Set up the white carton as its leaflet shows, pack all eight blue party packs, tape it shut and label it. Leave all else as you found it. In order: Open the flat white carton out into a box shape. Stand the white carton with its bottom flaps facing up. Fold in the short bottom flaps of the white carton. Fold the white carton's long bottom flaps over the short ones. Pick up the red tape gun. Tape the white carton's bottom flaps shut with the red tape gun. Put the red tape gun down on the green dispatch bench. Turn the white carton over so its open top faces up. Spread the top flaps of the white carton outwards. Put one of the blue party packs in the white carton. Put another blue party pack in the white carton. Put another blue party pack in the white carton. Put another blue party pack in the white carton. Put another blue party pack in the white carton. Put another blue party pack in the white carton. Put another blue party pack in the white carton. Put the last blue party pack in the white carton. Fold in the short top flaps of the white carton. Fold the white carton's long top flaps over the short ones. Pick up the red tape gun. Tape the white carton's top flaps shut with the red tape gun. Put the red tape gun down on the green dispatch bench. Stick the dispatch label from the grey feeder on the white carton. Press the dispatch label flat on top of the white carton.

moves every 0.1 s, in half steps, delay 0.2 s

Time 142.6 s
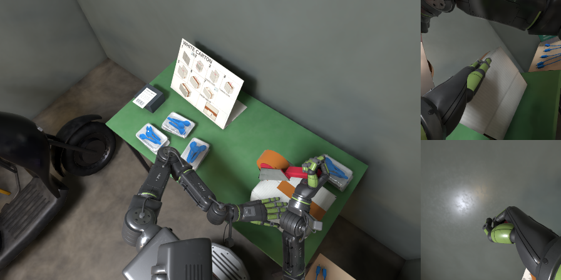C562 R565699339481438576592516536000t536565601i521542564m505540564r491536561l478534559e551782247 L533784310545589505411545492029t556396574i527357597m504347602r482355598l460375583e439757363

R511502490e525492477 Lr499504504
R513500489e524492479
R514502487
R516504488m500502497
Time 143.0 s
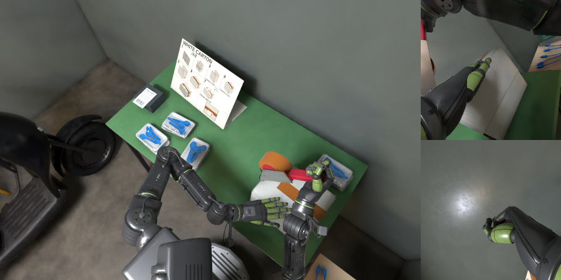C562 R567700337482436575591518537000t536565602i520543564m505540564r490536561l478534559e549784245 L533784310545589505411545492030t556396574i527356597m504347602r482355598l460375583e439756363

R519506488e529492471 Li498510510
R518508490i501503493 Lm498511511
R509508496 Lr500504504
R506508501r499506489
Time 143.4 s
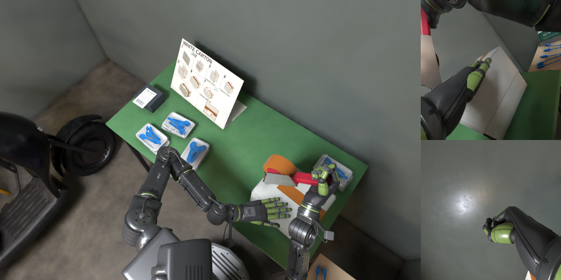C562 R571699333481436575591517538000t536565602i520543564m505540564r490536561l478534559e550784243 L533784310544589505411545492030t556396574i526356597m504347602r482355598l460375583e439756363

R502508504
Lm499511511
R502510504m500502496l500506485
R513510494494502494500e507500483 Li499510510
R526510483496502495500e505504480
